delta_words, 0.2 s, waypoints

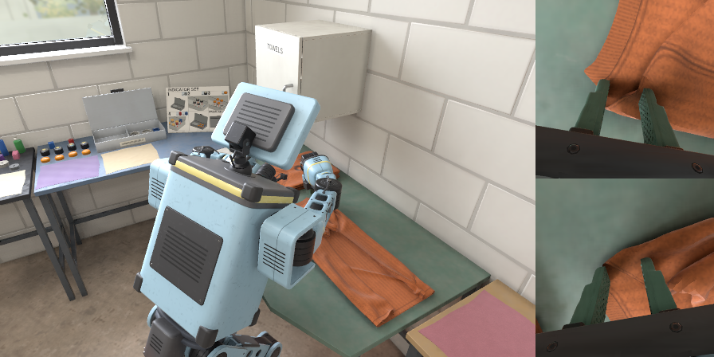R 213 934 1335, 17 99 3, 47 -5 -88, 34. L 41 933 1247, 29 95 10, 47 -5 -88, 33. Base. Camera 950, -1 52 85, 100 1 0

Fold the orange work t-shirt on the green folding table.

R down 3 tipaway 0 close 1 L left 1 down 3 away 1 tipaway 0 close 1 B500500500
